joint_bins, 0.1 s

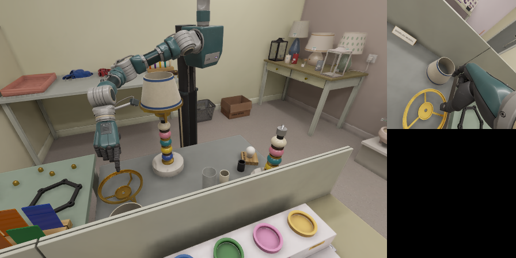R joints 131 117 -122 73 78 -54 -11, 299 -733 230, 0 0 -100, 87 -49 0, 55, tips 15 -1 124, 15 94 125, 6 44 74, -10 40 66, -21 39 59. Torso joints 752. Base. Camera 846 -917 659, -60 61 -52, 72 69 -1

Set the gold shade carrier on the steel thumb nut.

132 135 120 122 134 135 112 146 128 128 128 128 128 128 128 128 128 128 128 128 128 128 128 128 128 128 128
